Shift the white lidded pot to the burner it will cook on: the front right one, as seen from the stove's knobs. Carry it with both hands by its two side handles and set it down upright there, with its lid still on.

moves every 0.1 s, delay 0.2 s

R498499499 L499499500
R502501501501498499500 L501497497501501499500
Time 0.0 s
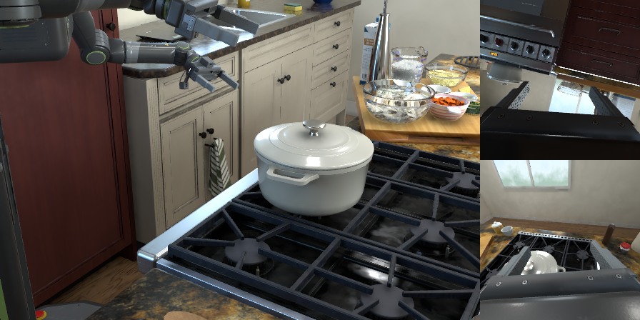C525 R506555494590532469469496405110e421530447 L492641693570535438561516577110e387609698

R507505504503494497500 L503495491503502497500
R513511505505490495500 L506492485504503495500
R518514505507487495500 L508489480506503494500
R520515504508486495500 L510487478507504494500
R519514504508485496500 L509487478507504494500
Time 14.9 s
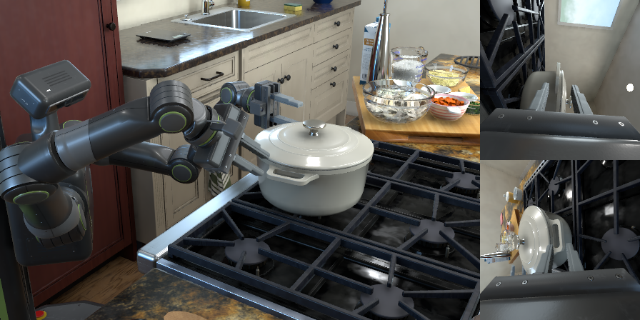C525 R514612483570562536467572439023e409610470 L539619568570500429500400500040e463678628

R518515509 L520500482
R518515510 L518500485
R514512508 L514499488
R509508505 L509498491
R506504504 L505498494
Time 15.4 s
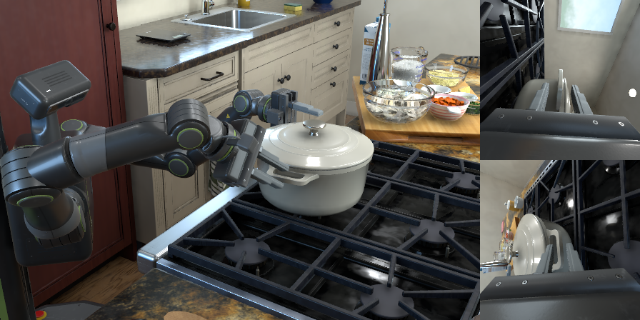C525 R523620485574559531468572439023e412610470 L550621558573500432500400500040e462669622

R503502503 L503499497
R500501502
L499500501
hold
hold
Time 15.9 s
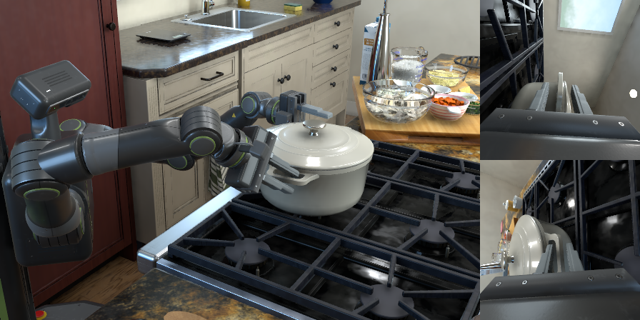C525 R527623487575559531468572439023e415609472 L554621554573500432500400500040e462664620

R498499501500500500477 L498499501500500500460
hold
hold
hold
hold
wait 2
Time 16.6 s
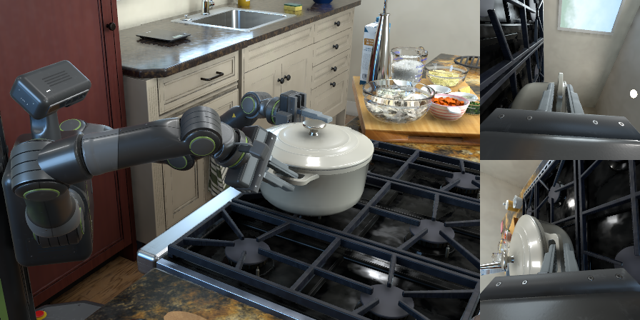C525 R527623487575559531468572439013e415609472 L554621555573500432500400500014e462664620

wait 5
L497499500
hold
hold
R498496501 L497496499
R498493501 L496493499
R498488502 L496488499
R498482502 L496482498
R496476503 L494475499
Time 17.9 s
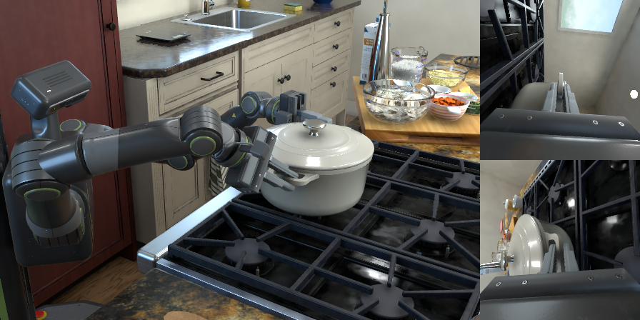C525 R527623487574560531468572438013e415608473 L554621554574501432501400499011e462663620

R495472503 L490470500
R493472504 L488469500
R492472503 L489470500
L490477499
hold
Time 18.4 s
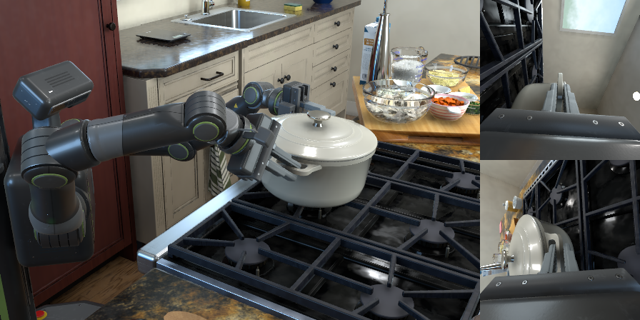C525 R528617487573562531465571439013e416604478 L555615554574504432503400498011e461656620

hold
R495487503
R494485502 L489484499
R491482498500498495500 L484480496498503496500
R487478493500497494500 L477476491498507495500
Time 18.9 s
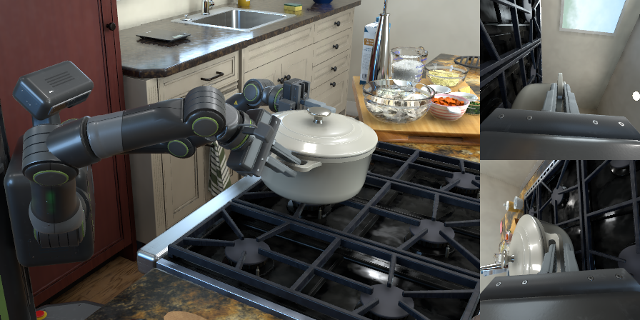C525 R528615486573562531465571439013e417603479 L555614554574504432503400498011e461653620

R483476487500496494500 L468473486497512495500
R480476483499494494500 L462473483497515495500
R479479482499494493500 L460476481497517495500
R480482481499494493500 L460480481498517495500
R480487481499494494500 L461488482498517495500
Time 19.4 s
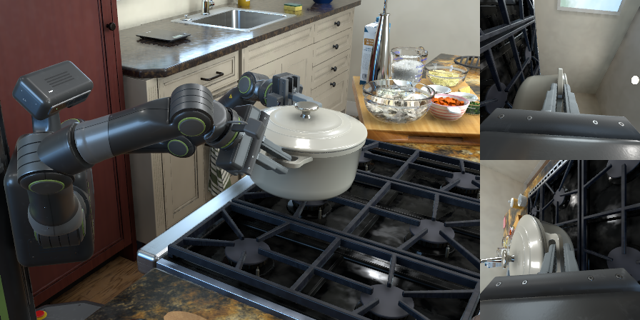C525 R522610479572559535472572437013e415606476 L545608547560501420499400498011e461653621

R480489482499494495500 L461488482498516496500
R480492482499494496500 L462490482498516498500
R479494482500493496500 L460492482498517498500
R479496482500493496500 L460496482498517498500
R479498482499494496500 L461498482498516498500
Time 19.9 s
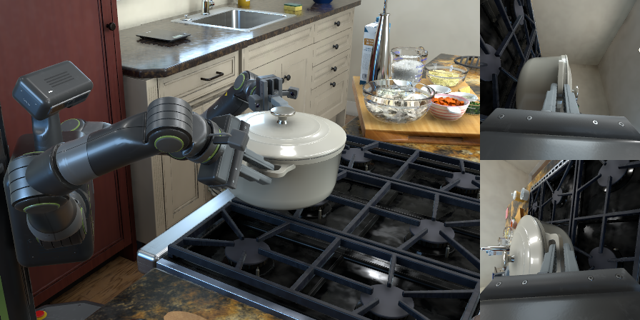C525 R514610468570558542480572434013e414612469 L527608537533500406496400498011e461655619

R479499483499494496500 L462500483498516498500
R479500484500494496500 L463502483499516498500
R482502488500495496500 L469506487499513499500
R486502492500496496500 L475503492499509499500
R490502498 L484501498498505499500
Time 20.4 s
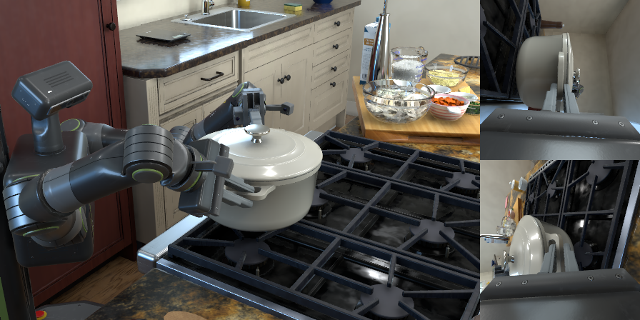C525 R505616457565558549487572432013e414619462 L511614526505501400496400499011e459658615

R492502502500499497500 L490501502
R493502503500499498500 L494503503
R494502503 L495502503499501501500
R494502502501499499500 L495502503
R494501502 L495501503500501501500
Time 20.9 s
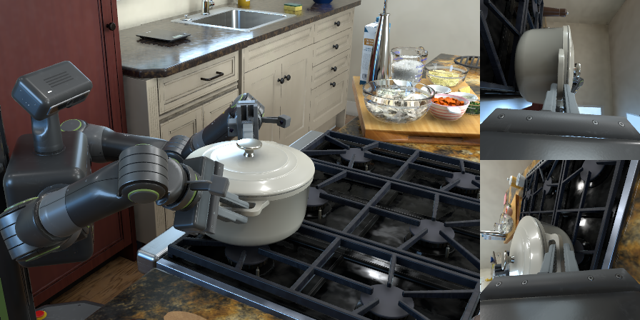C525 R504621455564558550489572432013e413628457 L507620524499500400496400500011e459664613

R494500502 L496500503500500501500
hold
hold
L497496502500500500500
hold
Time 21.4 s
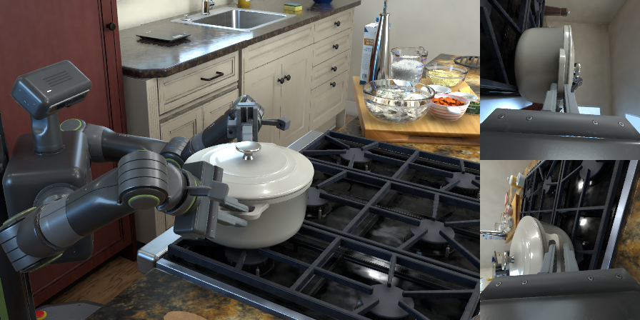C525 R504622455564557551489573432013e414632455 L506621524499500400497400500011e459665613

hold
hold
L497495502
hold
hold
hold
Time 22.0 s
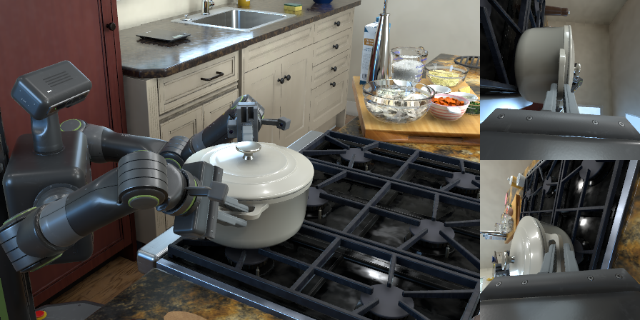C525 R504622455564557551489573432013e414632455 L506621524498500400497400500011e459665613

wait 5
L497499502500500500525
hold
hold
hold
hold
L498501501
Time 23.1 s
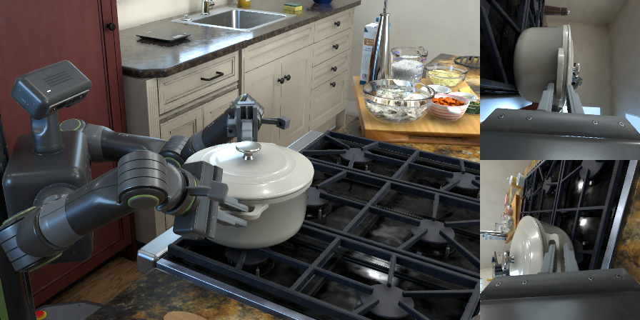C525 R504622455565557551489573432013e414632455 L506620524498500400497400500029e459664613

R495498501 L497500503
R496495498 L496501506
R496493494500500499500 L497501511
R494492488500502498500 L497499517
R492492484500503498500 L497499524
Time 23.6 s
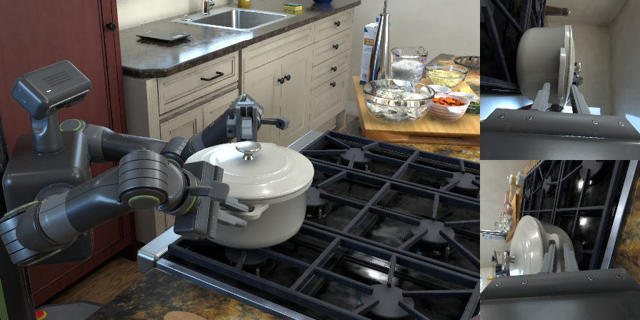C525 R504622454564557551489573432013e414630456 L506621526499500400498400500036e459665613

R491493482500503499500 L497499533
R492494483500503499500 L498499541
R494495486500503499500 L498498545
R495498490500503499500 L498498541
R496499495 L498499532
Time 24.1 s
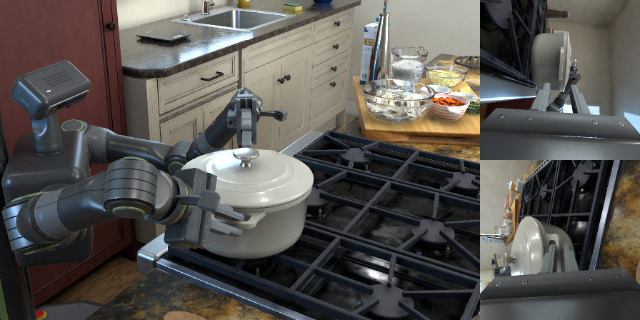C525 R502621445566557549488573433013e415626458 L506621542499501400498400499036e462672622

R496498498 L498499520
L497498509
hold
hold
R495496500 L498499501
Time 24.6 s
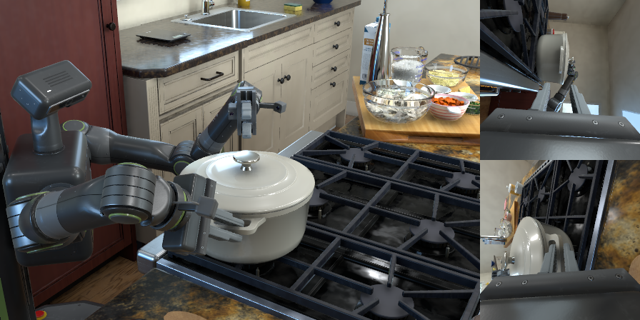C525 R502622443567557548487573433013e416626459 L506621554499501400498400499036e464676631

L498499501
hold
R496496501500499499500
hold
hold
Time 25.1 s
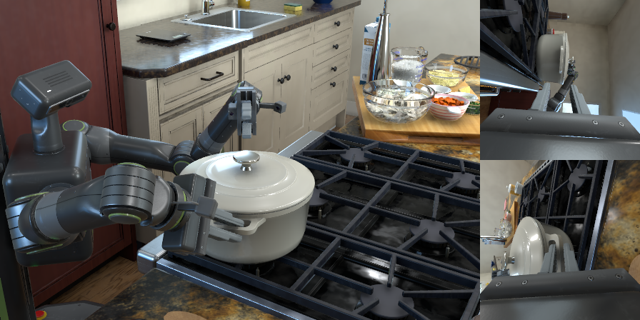C525 R502622443567557548487573433013e416626458 L506621554498501400498400499036e464675631

hold
R496499502500501500510
R496499502500501500509
L498499501
hold
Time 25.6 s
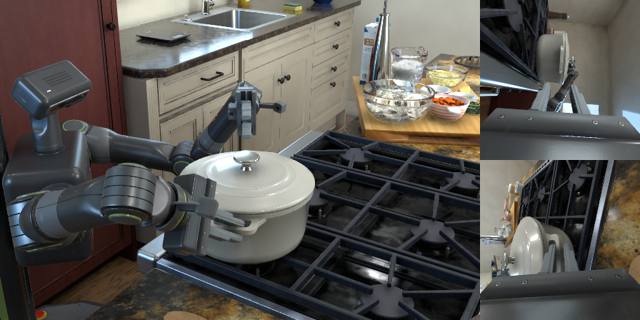C525 R502622443567557548487573433013e416626459 L506621554498501400497400499036e464675630

R497502501500500500500
R496499498500501499500
R492494495499503498500
R487490493499504497500
R483487491499505495500
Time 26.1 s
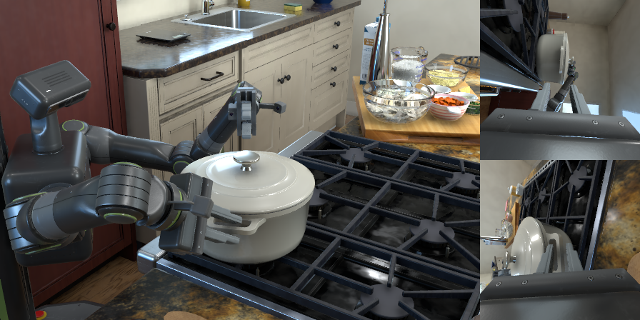C525 R501621442568556547487573433022e415626458 L506621554498501400498400499036e464676630

R478483487499506495500
R474478484499506494500
R470475482499506494500
R471476482499506495500
R477481486499505496500
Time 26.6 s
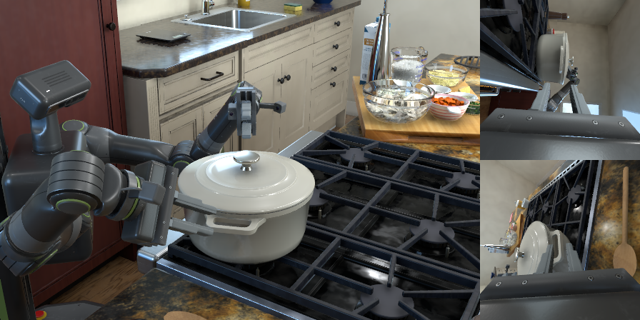C525 R490612434578549539487573433022e411633454 L506621554498501400497400499036e464675630

R484486491499503497500
R492493496
hold
hold
hold
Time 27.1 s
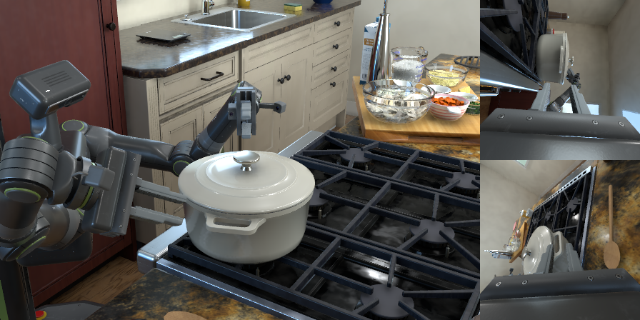C525 R481604428583546533487573433022e407627456 L506621554498501400497400500036e464675630

hold
hold
hold
hold
hold
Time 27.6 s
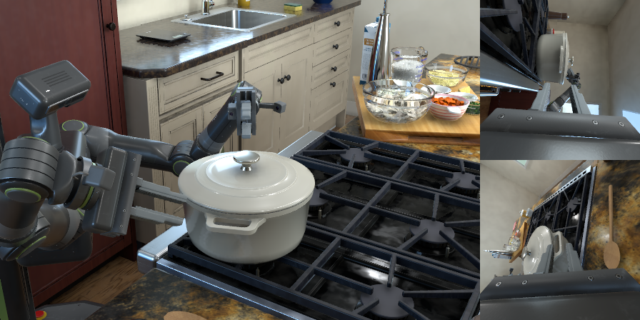C525 R481604428583546533487573433022e407627456 L506621554498501400497400499036e464675630

hold
hold
hold
hold
hold
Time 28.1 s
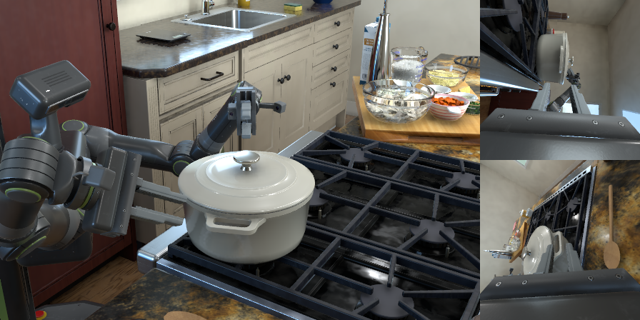C525 R481604428583546533487573433022e407627456 L506621554498501400497400499036e464675630

done
